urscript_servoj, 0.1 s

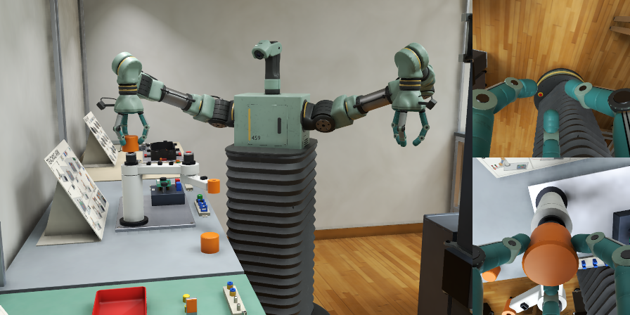R joints 117 44 -102 74 -119 128 -5, 548 -339 281, 0 0 -100, -98 18 0, 47, tips 0 -33 146, 27 16 146, -27 15 146. L joints 145 67 -128 83 -122 134 -56, 420 519 298, 0 0 -100, 95 -31 0, 34, tips 0 25 147, 22 -13 147, -21 -12 147. Torso joints 334. Base. Camera 1975 530 522, -93 -33 -18, -33 94 -1
servoj([2.0501, 0.7665, -1.7788, 1.2916, -2.0768, 2.2352, -0.0925]) # right
rq_move(171) # right
set_thumb([0.000, -0.033, 0.146]) # right
set_index([0.027, 0.016, 0.146]) # right
set_middle([-0.027, 0.015, 0.146]) # right
servoj([2.5294, 1.1675, -2.2352, 1.4431, -2.1345, 2.3465, -0.9841]) # left
rq_move(194) # left
set_thumb([0.000, 0.025, 0.147]) # left
set_index([0.022, -0.013, 0.147]) # left
set_middle([-0.021, -0.012, 0.147]) # left
set_torso([0.334])
set_base([0.000, 0.000, 0.0000])

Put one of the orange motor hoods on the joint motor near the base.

servoj([2.0484, 0.7729, -1.7756, 1.3068, -2.0801, 2.2301, -0.0810]) # right
rq_move(197) # right
set_thumb([0.000, -0.011, 0.138]) # right
set_index([0.001, -0.001, 0.133]) # right
set_middle([-0.001, 0.000, 0.133]) # right
set_thumb([0.000, 0.026, 0.147]) # left
set_middle([-0.022, -0.012, 0.147]) # left
set_base([0.000, 0.000, 0.0002])
